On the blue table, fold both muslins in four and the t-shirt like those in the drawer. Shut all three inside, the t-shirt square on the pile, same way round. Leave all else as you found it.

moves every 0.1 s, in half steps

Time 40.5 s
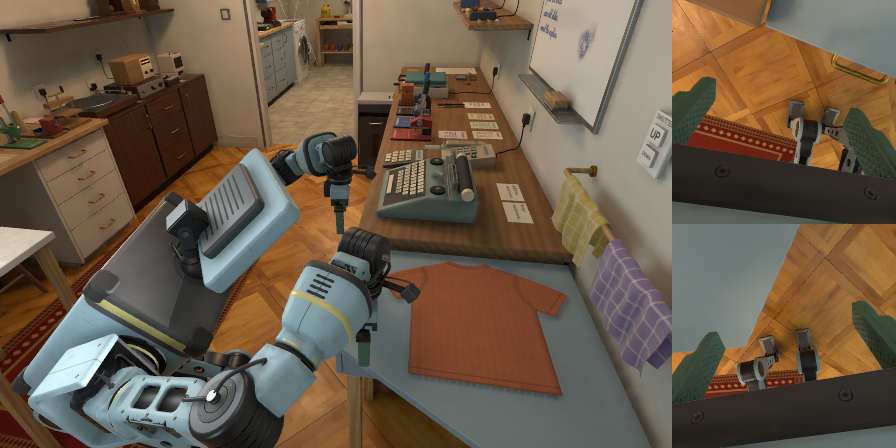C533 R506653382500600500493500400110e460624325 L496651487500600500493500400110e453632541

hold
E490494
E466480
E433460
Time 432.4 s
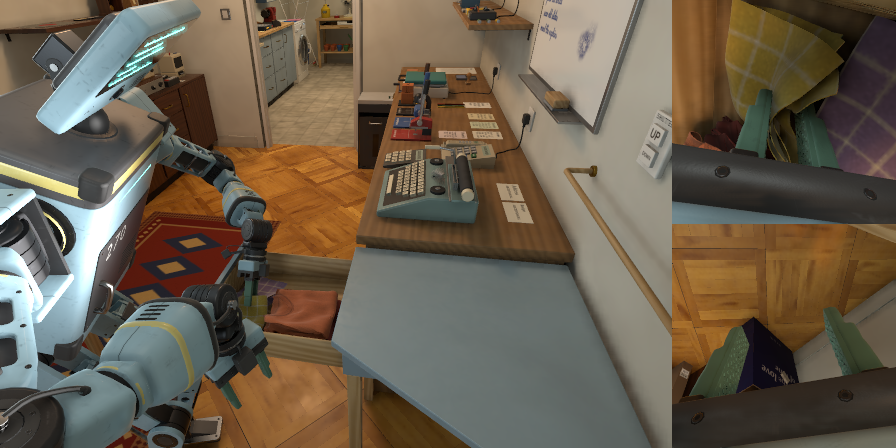C533 R452665363517598497565491575066e419588295 L428701458489581442516559579021e392634550

L506474528
L508466533498500500500
L508458535498500500500
L506452536498498500500
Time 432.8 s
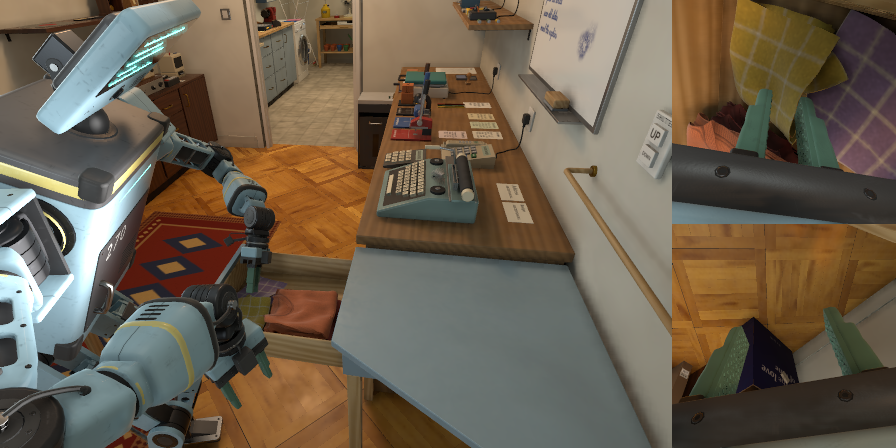C533 R452665363517598497565491575066e419588295 L430694465488580441516560578021e390628555

L505450540498492500500
L505448542500486502500
L501448542500482502500
L501448544498480500507
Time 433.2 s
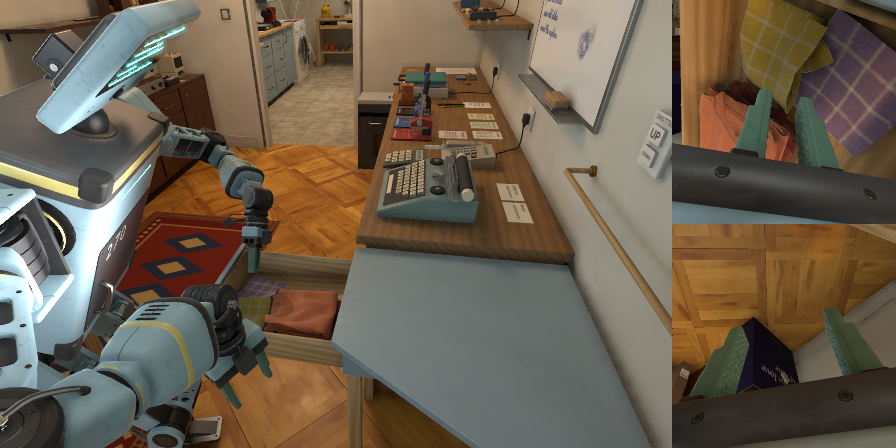C533 R452665363517598497565491575066e419588295 L430682474494580440508560579021e385618563

L501454544498478500500
L499462544498478500500
L497476542498476500500
L498490540496474500500
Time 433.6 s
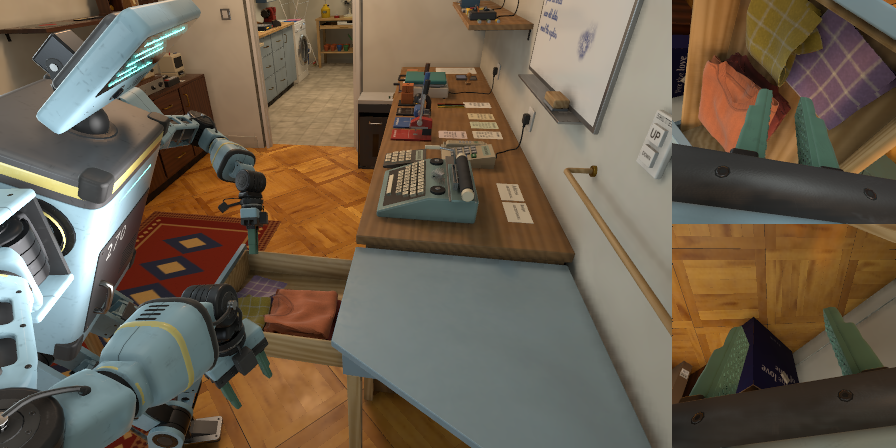C533 R452665363517598497565491575066e419588295 L430674484505579439494561579021e376605569

L496498540494472500500
L494498540494472498500
L490498537496470498500
L486498537496470498507
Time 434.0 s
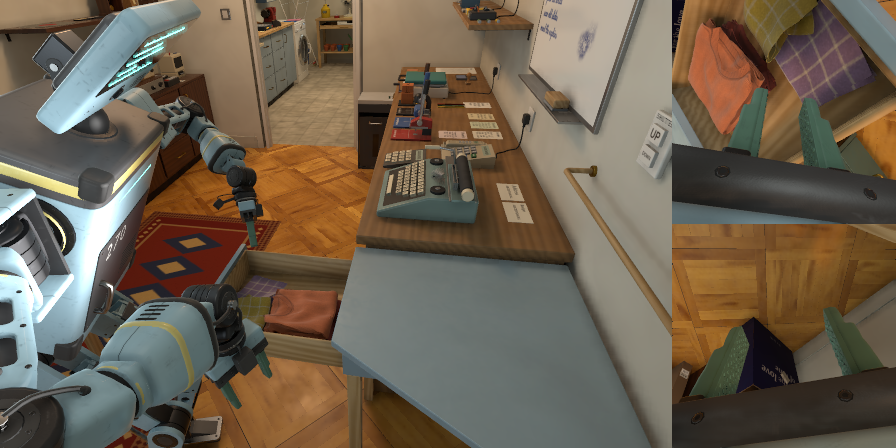C533 R452665363517598497565491575066e419588295 L429673493520576438478565573028e368594572

L484500537494470498500
L482500539494470498500
L480500537496470498500
L478500535496470498500
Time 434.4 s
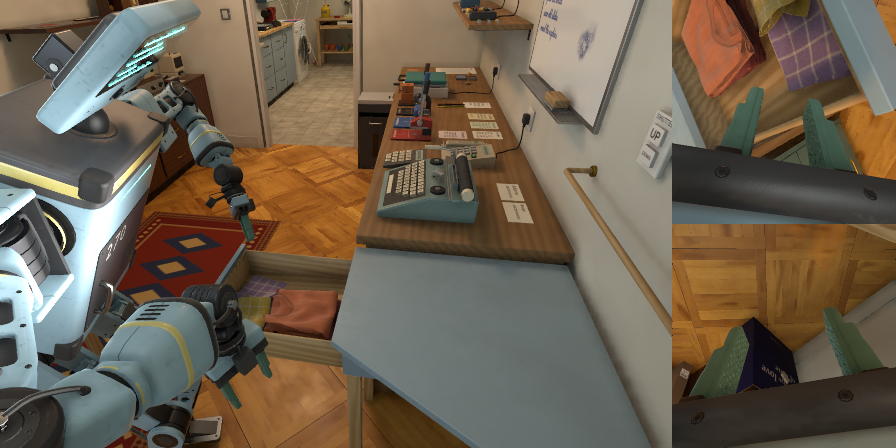C533 R452665363517598497565491575066e419588295 L425673501535573442463568564035e363582573

Re498500500 L480500529496476498500e480470499
Re498500500 L485498523498482500500e474484498
L487498517498484500504e466496498
L485500517498486498500e462498498
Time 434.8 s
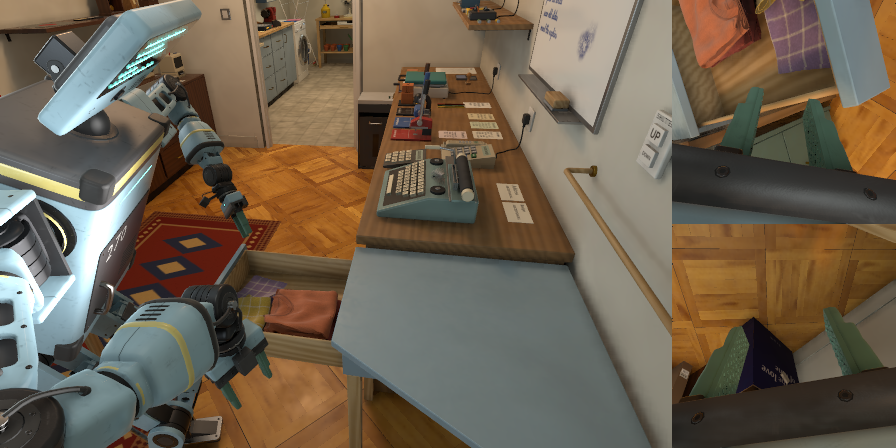C533 R452665363517598497565491575066e419589295 L421673506545572447454570555039e357578572

L487498515498486498500
L489502509498490500500
hold
hold
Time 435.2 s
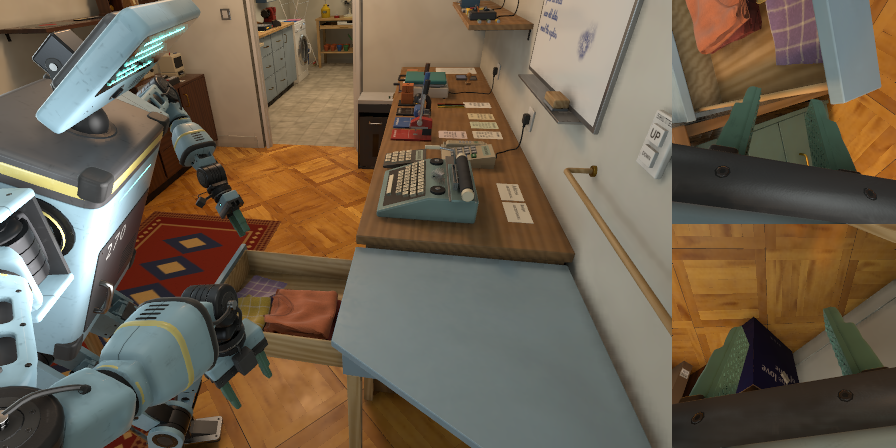C533 R452665363517598497565491575066e419588295 L419673509549570449451571551039e351579571

L504500498502506502500
L506500492504512502500
L509502485506516502500
L511500483508518502500e534498502
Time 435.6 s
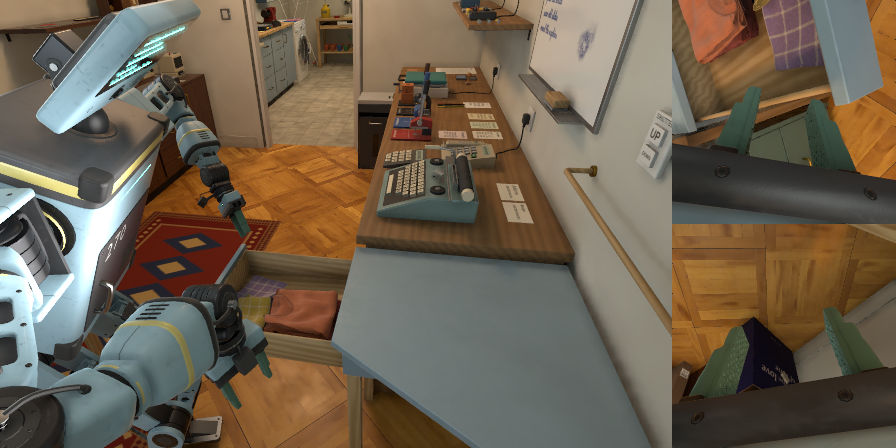C533 R452665363517598496565491575066e419588295 L420673507544573447454569557039e357578572

L511500479508520502491e534504502
L514502471508524504500
L516502465510528505500
L514500461510530503500
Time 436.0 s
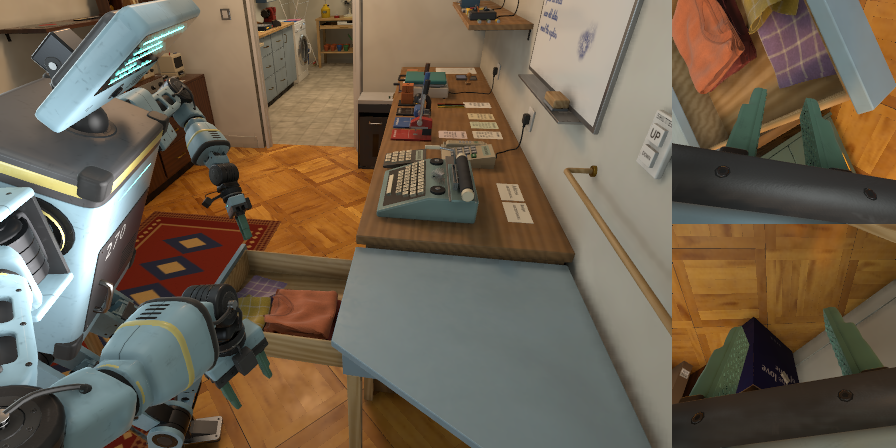C533 R452665363517598496565491575066e419588295 L423673501532577445464563569030e363582573

L513500459510530505492
L513502457510530505500
L513502455512530503500
L513500453512528505500
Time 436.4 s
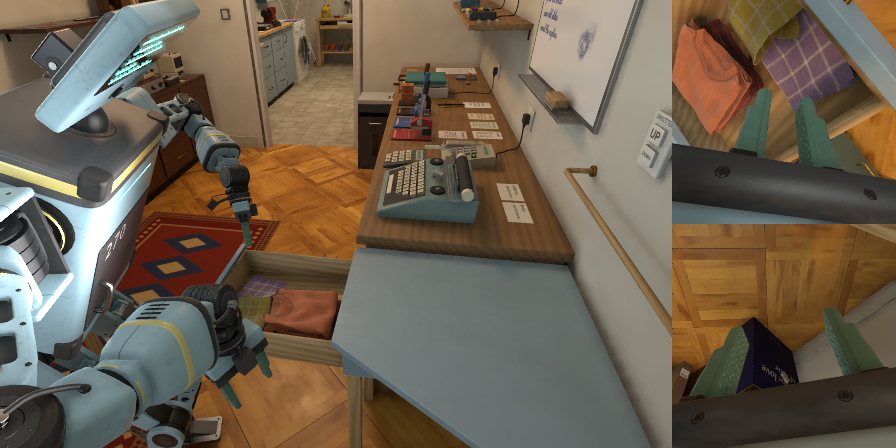C533 R452665363517598496565491575066e419588295 L426673491517583446480556580022e369595572

L511500451510528505492
L511502451510530505500
L511502449512528503500
L511502445512524503500
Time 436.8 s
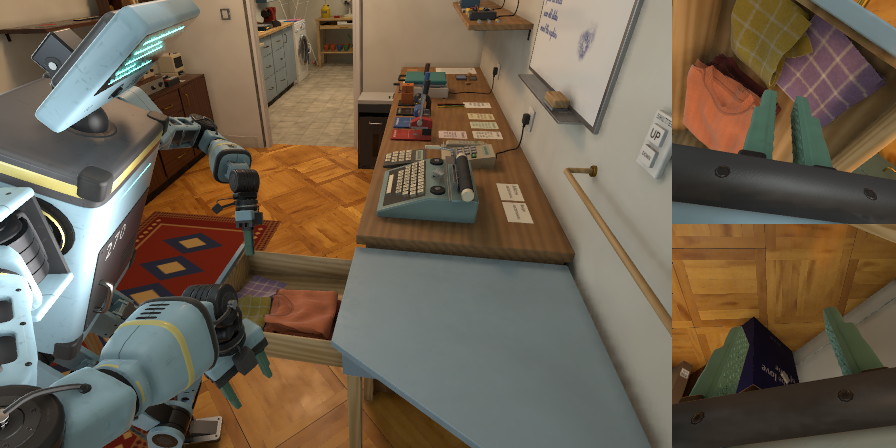C533 R452665363517598496565491575066e419588295 L428674480503587451497549587014e381611566

L512510437510522503494
L513522425510518501500
L513534415512514499500
L513546413512512499500
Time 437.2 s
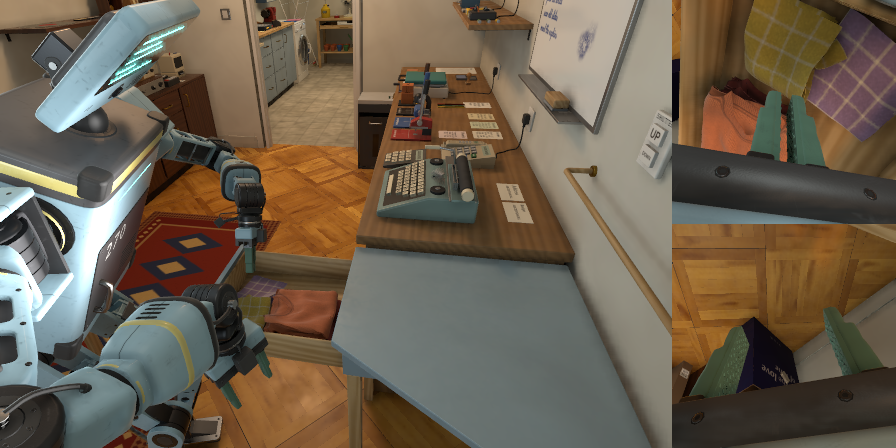C533 R452665363517598496565491575066e419588295 L431678463496591459509541591007e396627553

L509554422510512499493
L504558442510512499500
L500562462508510499500
L499568476
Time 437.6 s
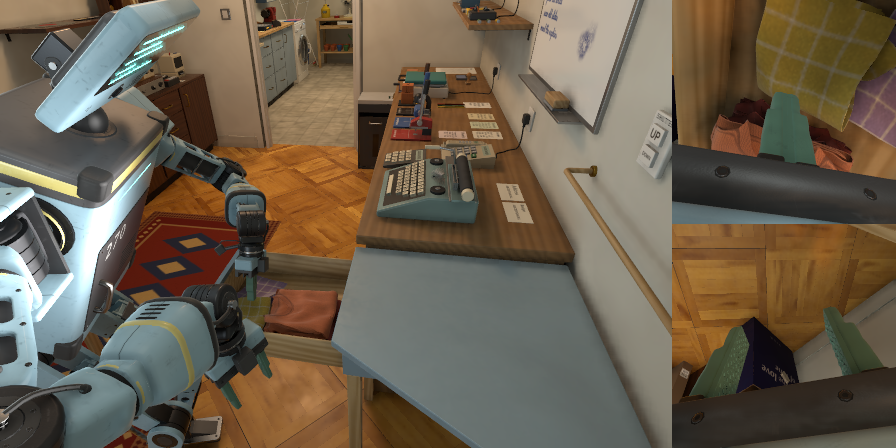C533 R452665363517598496565491575066e419588295 L433691450493594466517534592000e404638538

L499566486
L498554494
L498538500
L500518500
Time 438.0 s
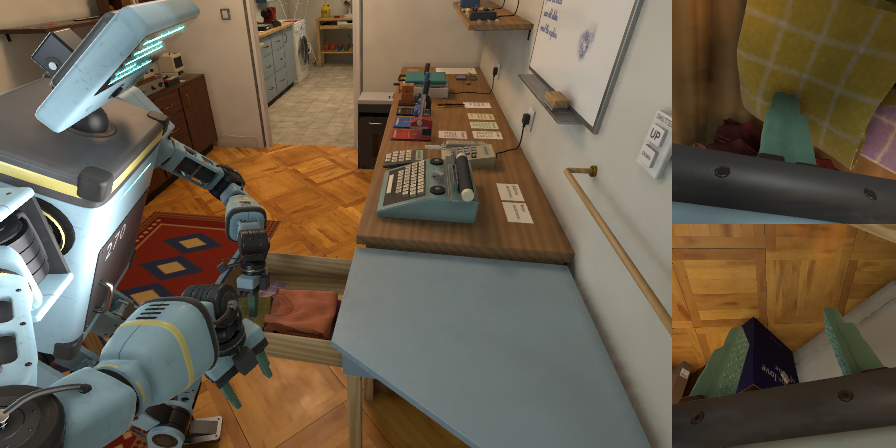C533 R452665363517598497565491575066e419588295 L432704448493594467518534592000e402642535

hold
hold
L500502500
L500506500
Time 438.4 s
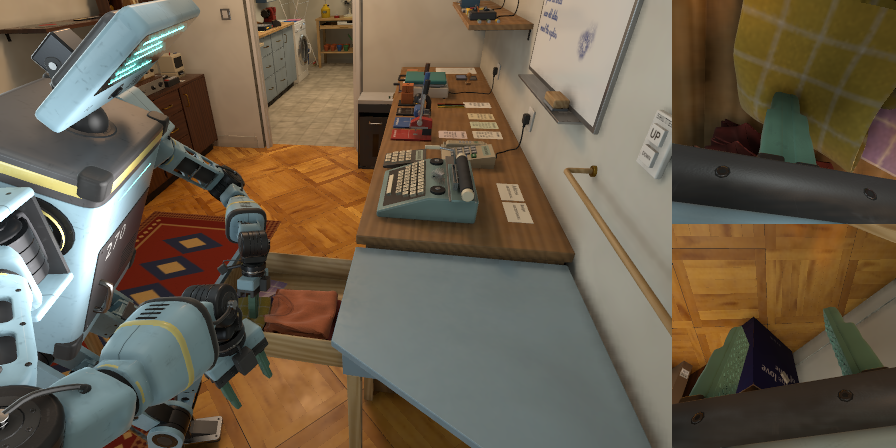C533 R452665363517598497565491575066e419588295 L432704448493594467518534592000e402642535

L498508500
L498508500
L500506500
hold
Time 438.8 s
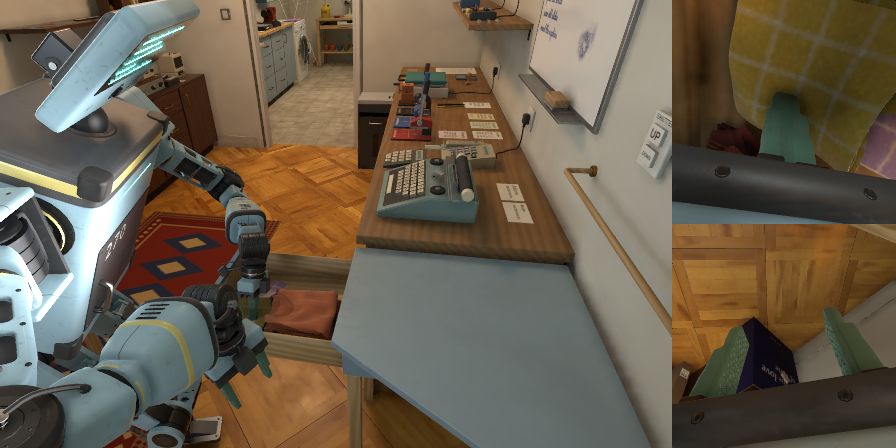C533 R452665363517598497565491575066e419588295 L432706448493594467518534592000e402643534

hold
hold
L500502500
L500504500
hold
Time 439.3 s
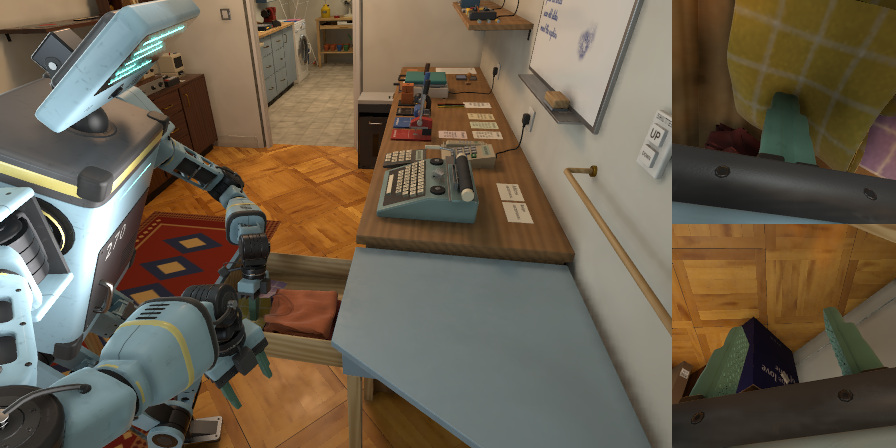C533 R452665363517598497565491575066e419588295 L432706448493594467518534592000e402643534

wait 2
L500502500
hold
L500502500
hold
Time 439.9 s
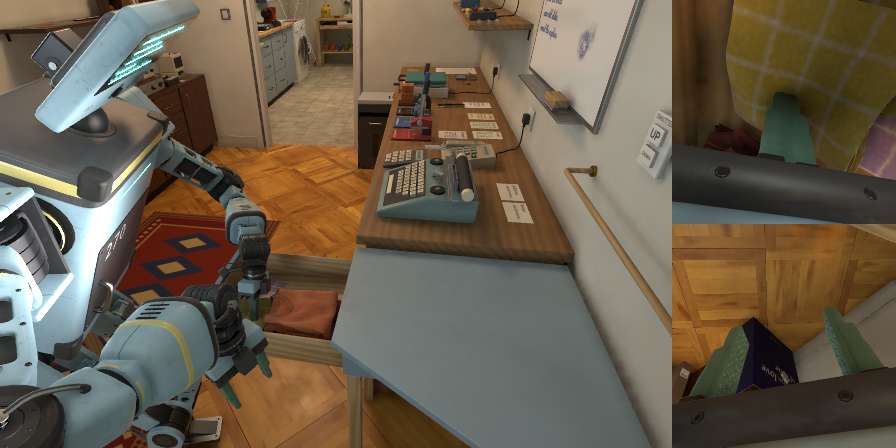C533 R452665363517598497565491575066e419588295 L432707448493594467518534592000e402643534

hold
L500502500
L500504500
hold
hold
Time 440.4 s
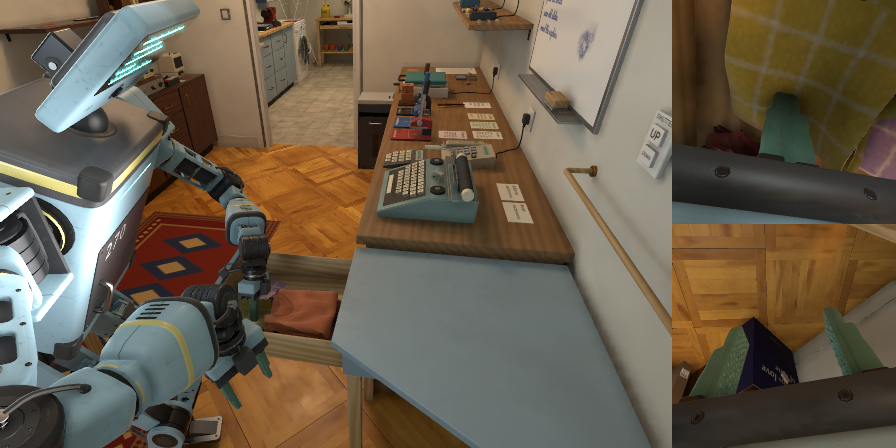C533 R452665363517598497565491575066e419588295 L432707448493594466518534592000e402643534

hold
hold
hold
L500500496
L499500492
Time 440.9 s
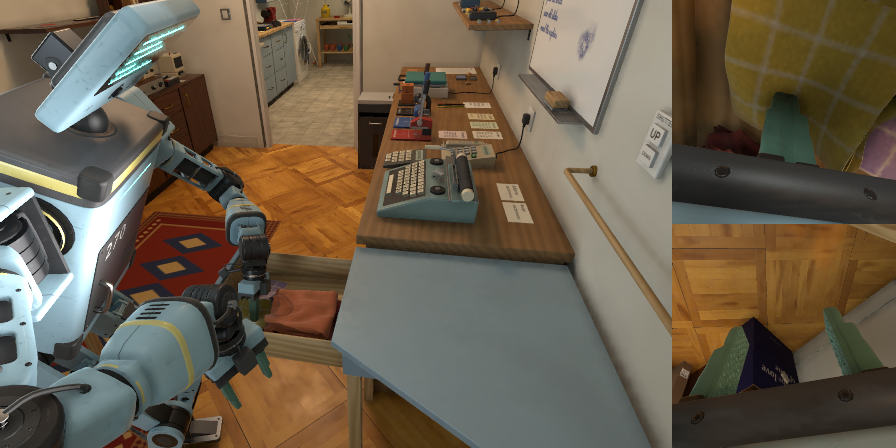C533 R452665363517598497565491575066e419588295 L432707448493594466518534592000e402643534

L499500486
L497500484
L497500482
L497500480
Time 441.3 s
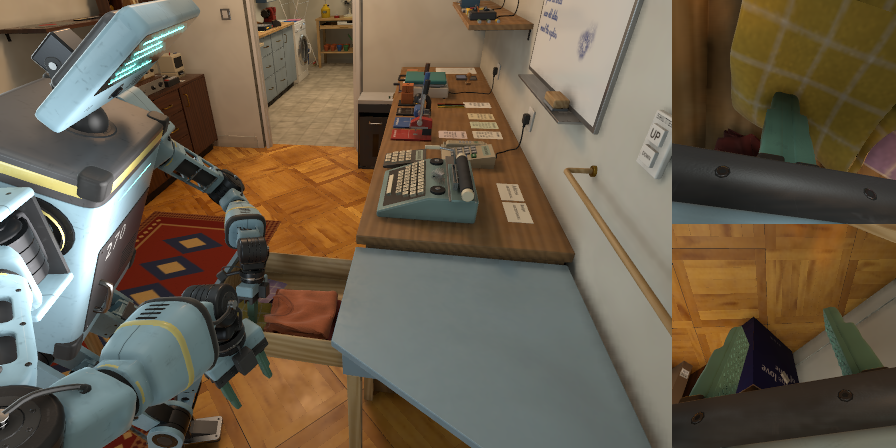C533 R452665363517598497565491575066e419588295 L432707444493594466518534592000e403644531

L497500480
L499500480
L499500480
L497500482
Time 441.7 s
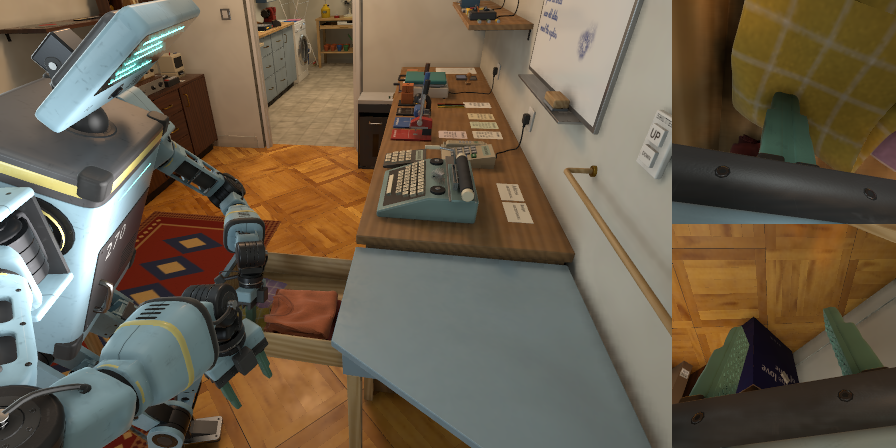C533 R452665363517598497565491575066e419588295 L431707440493594467518534592000e404646528

L497500484
L499500490
L500500496
hold
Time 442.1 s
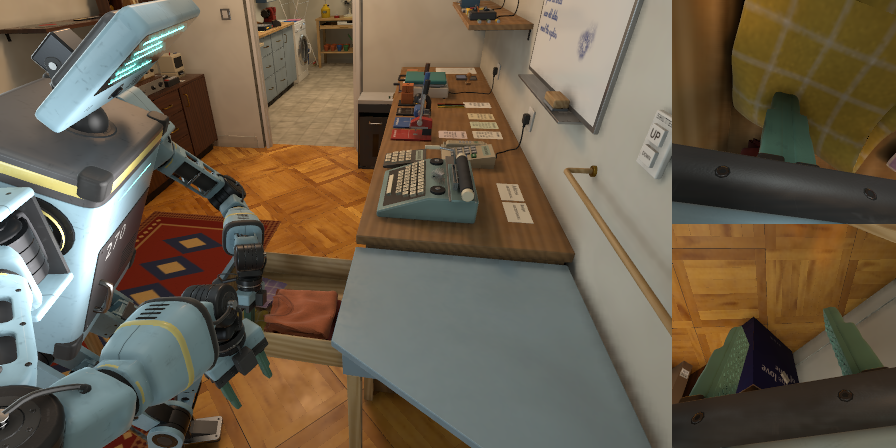C533 R452665363517598497565491575066e419588295 L431707437493594467518534592000e404647526

hold
L500488500
L500476500
L502462504
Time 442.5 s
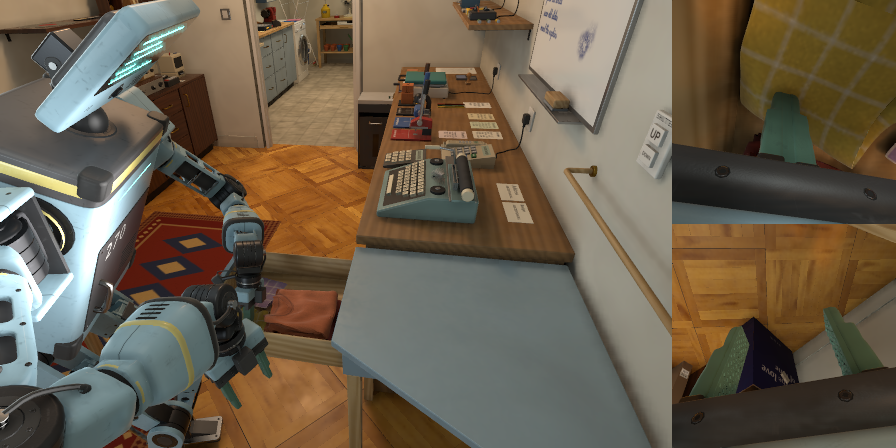C533 R452665363517598497565491575066e419588295 L431704437493594466518534592000e405646526

L501456508
L499456514504502502500
L497460522508504506500
L496464532507504508500
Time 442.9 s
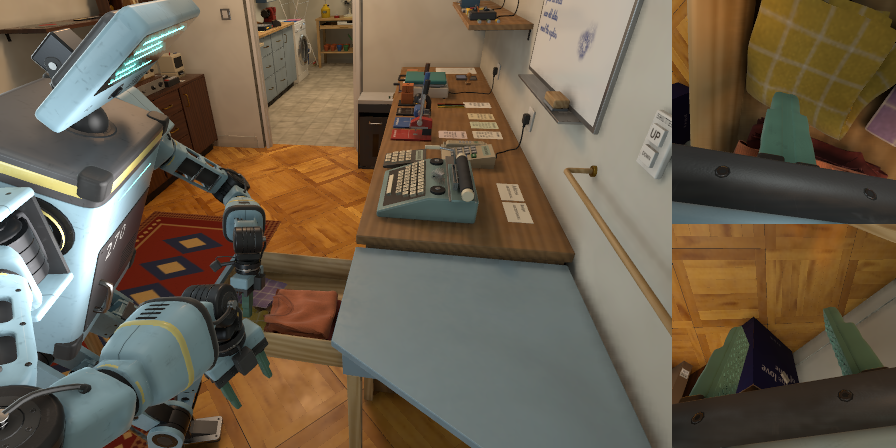C533 R452665363517598497565491575066e419588295 L431694441490595470518531593000e408643529

L495468542507502510500
L493472552509502511500
L492476558509504509500
L493484550506504506500
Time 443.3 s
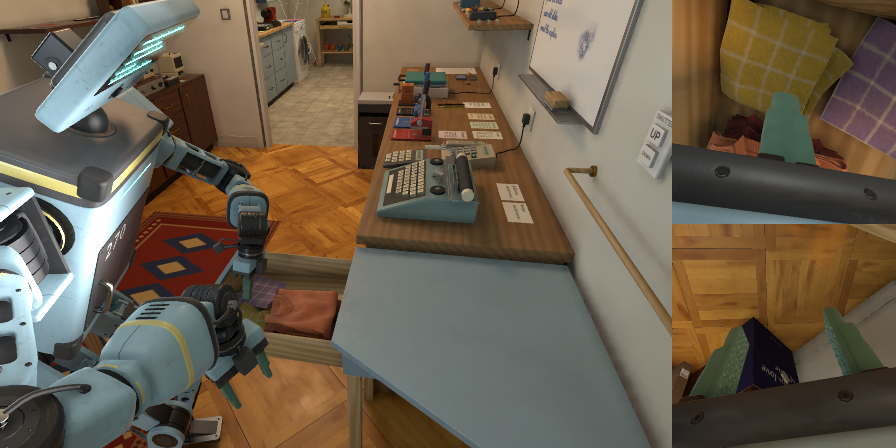C533 R452665363517598497565491575066e419588295 L429688453483596476518527595000e408637536

L496490536504502504500
L499496518
hold
hold
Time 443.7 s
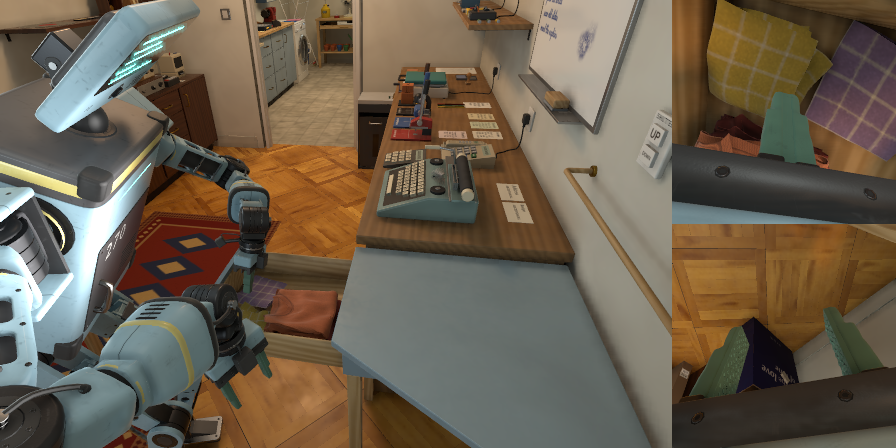C533 R452665363517598497565491575066e419588295 L429687456482596477518526595000e407635539

L494506500500502504510
L486512501498502508523
L480518501495504514500
L476524501493504516524
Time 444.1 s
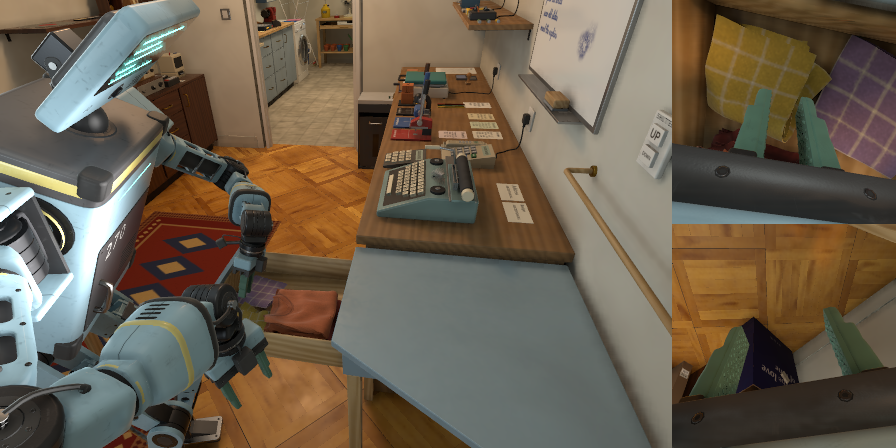C533 R452665363517598497565491575066e419588295 L426690456474593475519530594029e406636539

L476528499493504518500
L480528499493506518513
L488528499495506516500
L492530500495504512500
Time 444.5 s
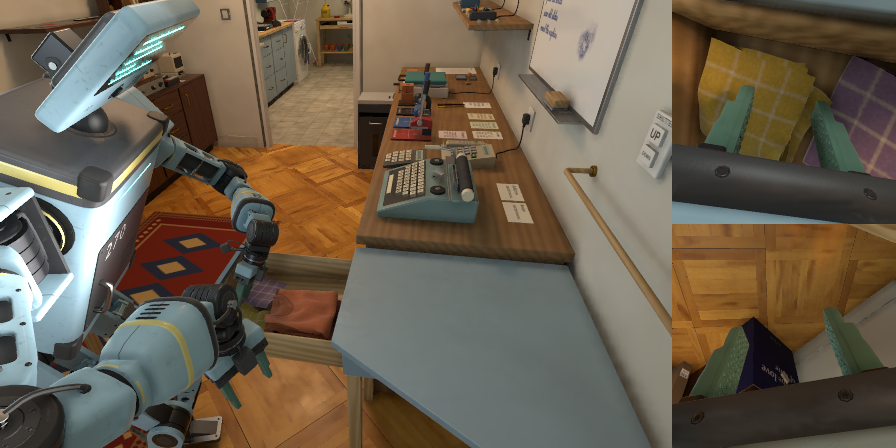C533 R452665363517598497565491575066e419588295 L422697456461588473518536591050e405638538

L496530500498502508500
L498530500
L500526500
L500518500
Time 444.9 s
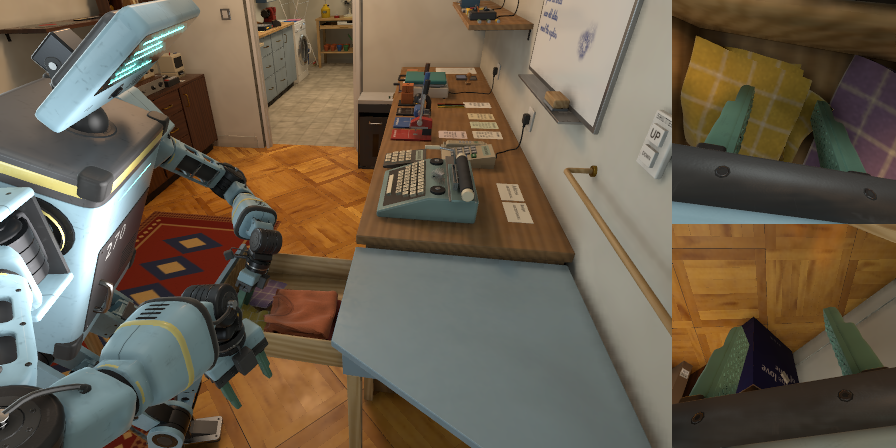C533 R452665363517598497565491575066e419588295 L421703456459587472518537591050e404640536

L500508500
hold
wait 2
L500506502
L500512502
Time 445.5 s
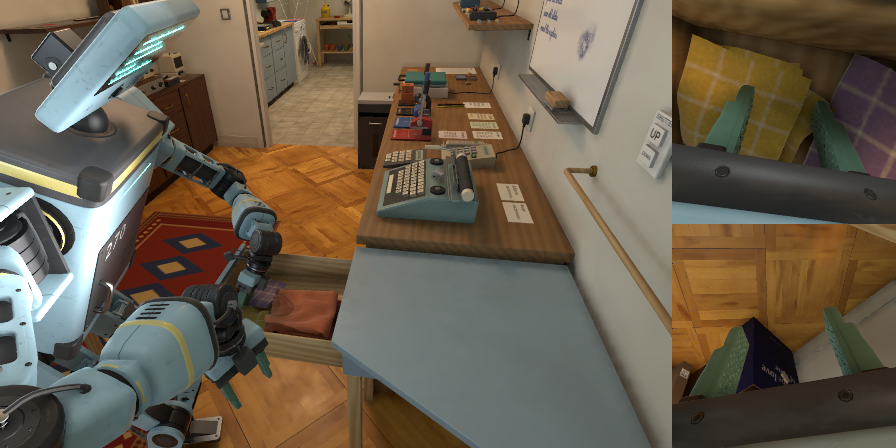C533 R452665363517598497565491575066e419588295 L421704456459587472518537591050e404641535

hold
hold
hold
L494504498
L488504497
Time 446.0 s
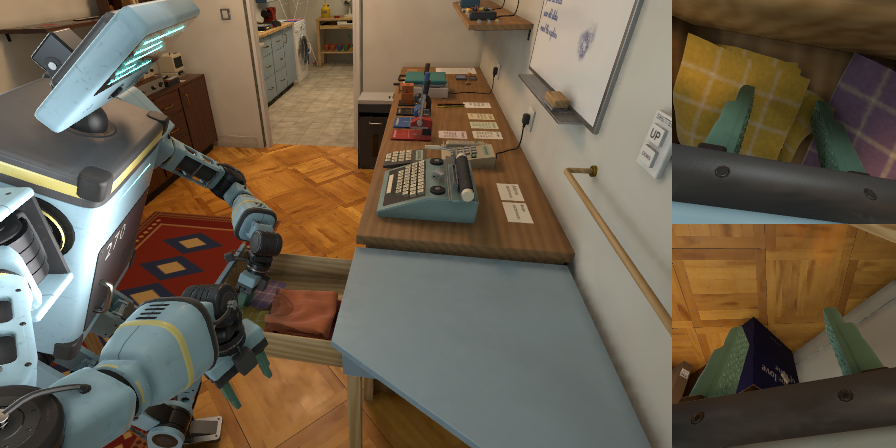C533 R452665363517598497565491575066e419588295 L421705456460587472518537591049e404641535

L484504497
L484504497
L484504497
L486504497
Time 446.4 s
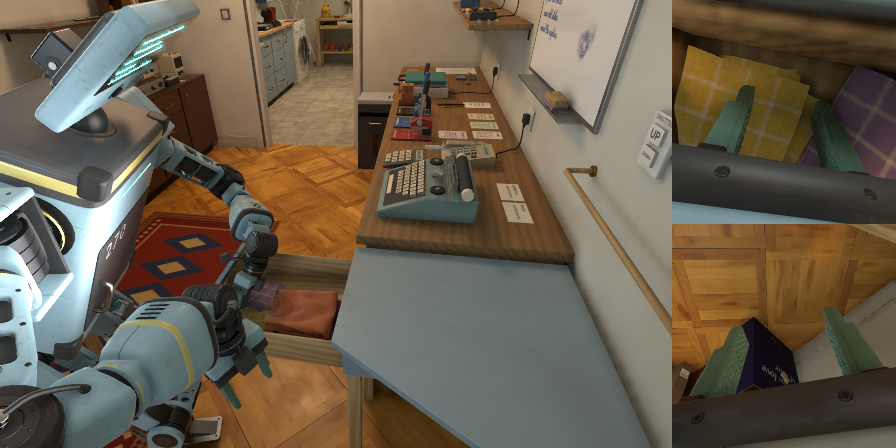C533 R452665363517598497565491575066e419588295 L418705456460587473518537591049e402641536

L490504499
hold
hold
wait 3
L494504498
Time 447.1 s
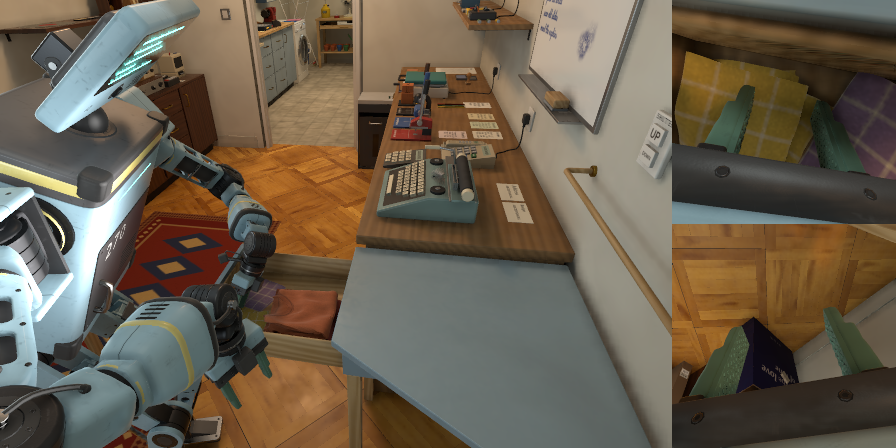C533 R452665363517598497565491575066e419588295 L417705456460587472518537591049e402641536

L492504498
L488504495
L484504493
L483504491
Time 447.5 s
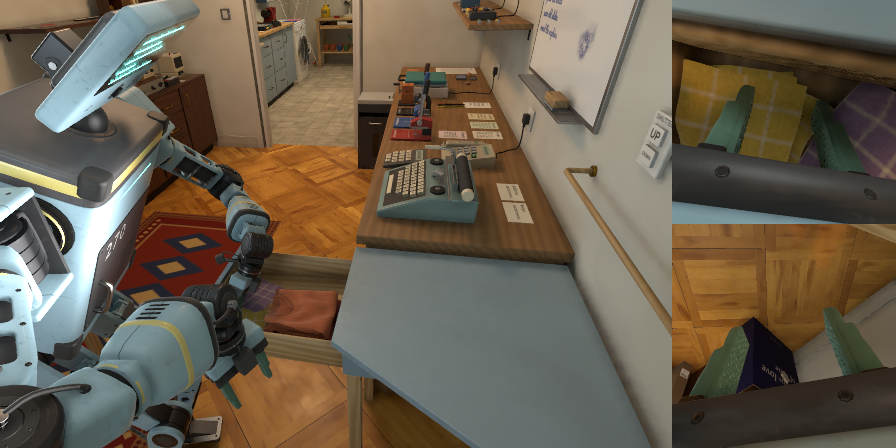C533 R452665363517598497565491575066e419588295 L415705455460587473518537591049e401642536

L483504491
L485504491
L488504493
hold
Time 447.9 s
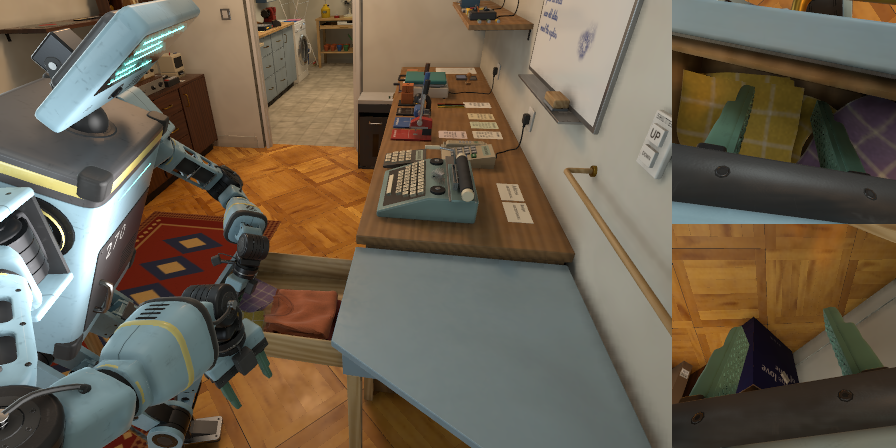C533 R452665363517598497565491575066e419588295 L413705453460587473518537591049e401642536

hold
hold
L498492498
L498480496
L504466498
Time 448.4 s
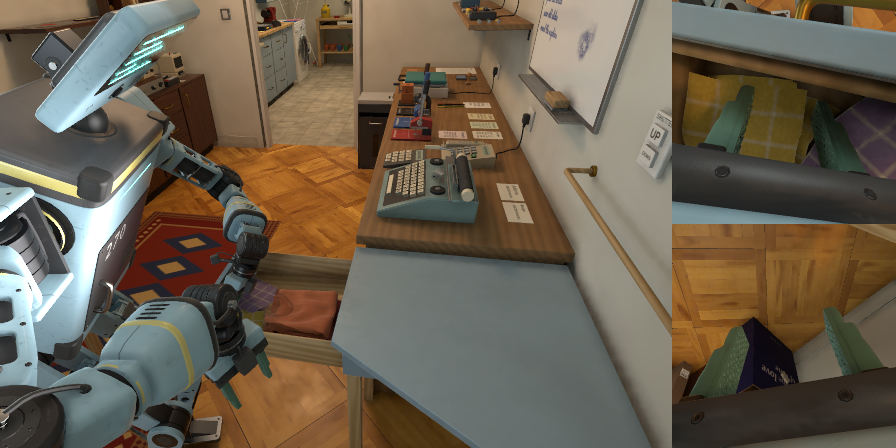C533 R452665363517598497565491575066e419588295 L413703453459587472518537591050e401642536

L510456503
L515450509
L521450515
L523454521498500500500
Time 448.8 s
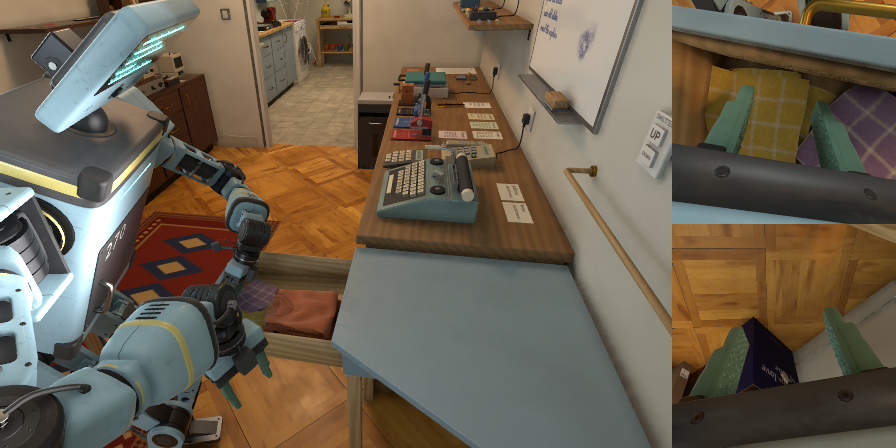C533 R452665363517598497565491575066e419588295 L416692455460587472518537591050e403638538

L525458524
L524462526496498498500
L526464528492496496500
L524468532492496494500
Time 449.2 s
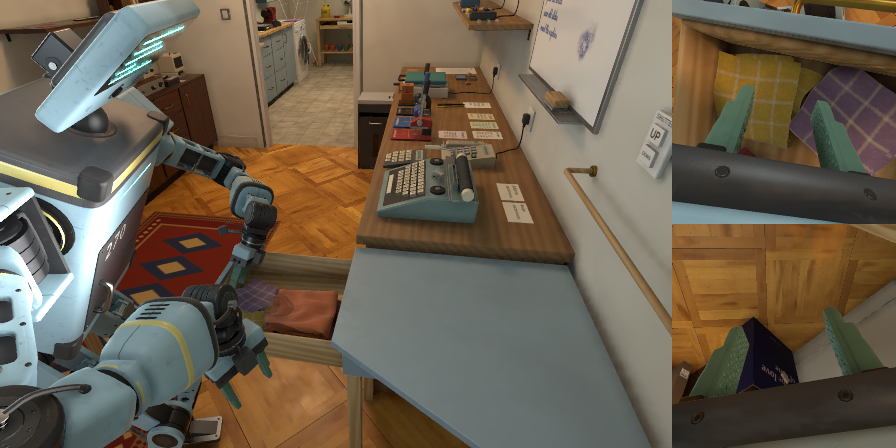C533 R452665363517598497565491575066e419588295 L421684460461587469517539590050e403633544

L524470534492496494500
L524470538492496494500
L525472542492496496500
L525474546492498496500
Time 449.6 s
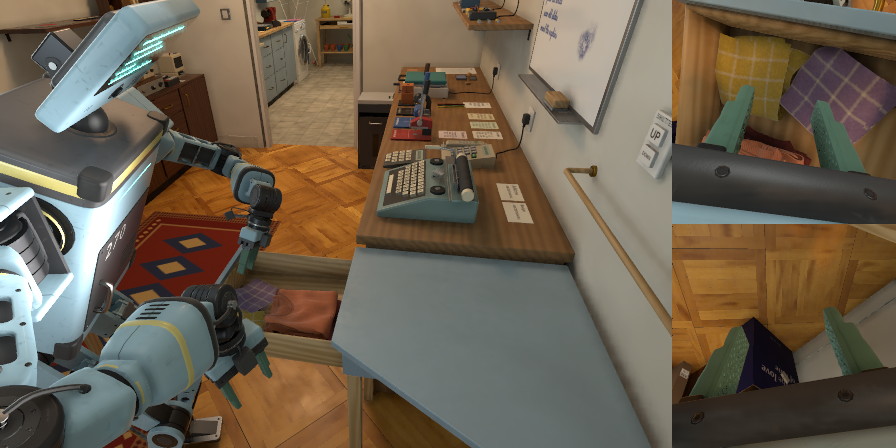C533 R452665363517598497565491575066e419588295 L427676469467587462516545588050e399626552

L525478548492498494500
L525482550492496494500
L523486548494496496500
L518490537496498498500
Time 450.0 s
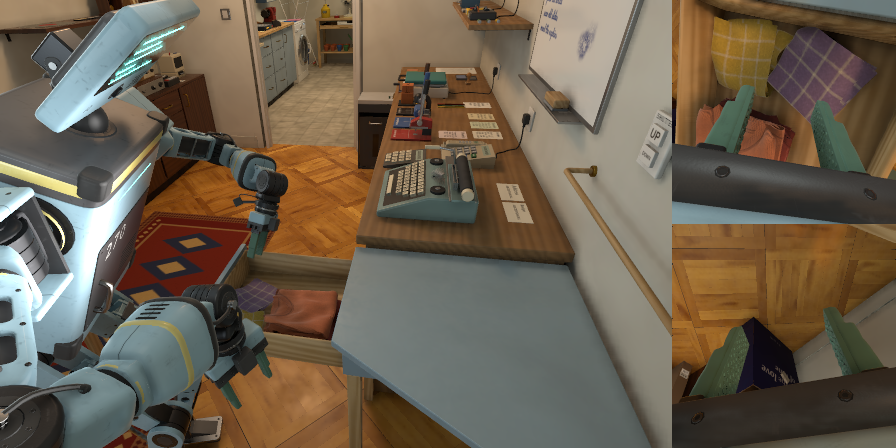C533 R452665363517598497565491575066e419588295 L432672480472586457517549586050e394620558

L512494527496498498500
L507498516
hold
hold
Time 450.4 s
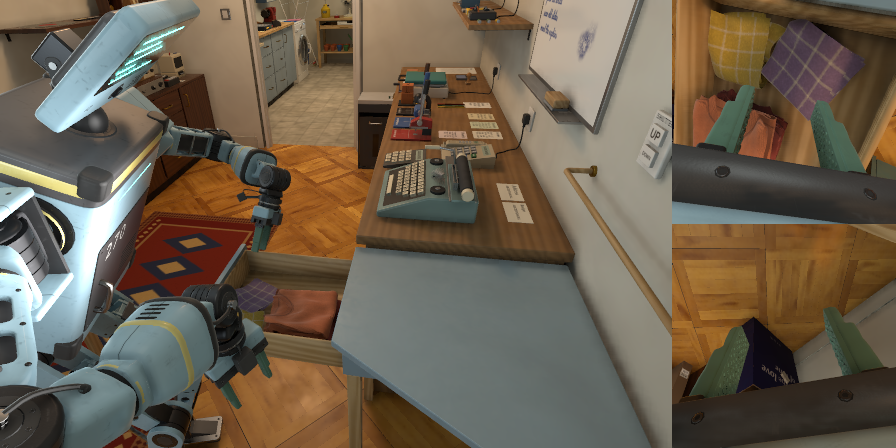C533 R452665363517598497565491575066e419588295 L434671483473585455516550585050e392618560

hold
L500500498502496500500
L498500498506490500500
L498502496508484500500
